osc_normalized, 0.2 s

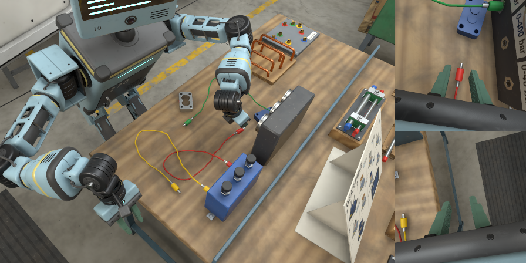R 608 -375 125, 42 3 -91, 7 -100 0, 34. L 567 189 73, 9 52 -85, 98 -18 -1, 34. Base. Camera 899 -490 928, -38 48 -79, 72 69 6

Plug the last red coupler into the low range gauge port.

[0.000, 0.000, 0.000, 0.000, 0.000, 0.000, 0.38, 0.012, -0.007, -0.057, 0.000, 0.000, 0.000, 0.38, 0.000, 0.000, 0.000]
